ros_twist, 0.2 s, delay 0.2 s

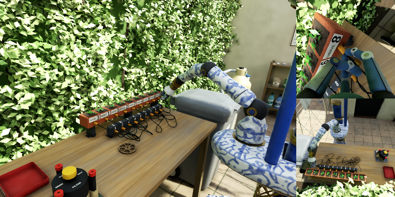R 775 -208 103, 65 0 -76, -76 -1 -65, 15, tips 0 29 102, 9 1 143, -8 2 143. Base. Camera -41 1042 602, 58 -75 -32, -78 -62 4

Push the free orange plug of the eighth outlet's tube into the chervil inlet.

twist: {linear: {x: 0.000, y: 0.000, z: 0.000}, angular: {x: 0.00, y: 0.00, z: 0.00}}
gripper: {position: 0.031}
thumb: {thumb_x: 0.000, thumb_y: 0.000, thumb_z: 0.000}
index: {index_x: 0.135, index_y: 0.028, index_z: 0.030}
middle: {middle_x: -0.129, middle_y: 0.028, middle_z: 0.029}
cmd_vel: {linear: {x: -0.002, y: 0.000}, angular: {z: 0.00}}
